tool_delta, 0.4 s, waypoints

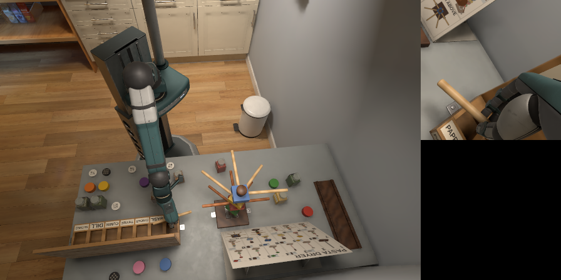R -135 1002 207, -14 99 -1, 37 4 -93, 7, tips 16 37 124, 21 59 125, 4 58 125. Base. Camera 1115, 3 86 51, 100 -3 0

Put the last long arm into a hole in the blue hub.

R521475454510476455493t502518494i500490496m500493497 B500500500
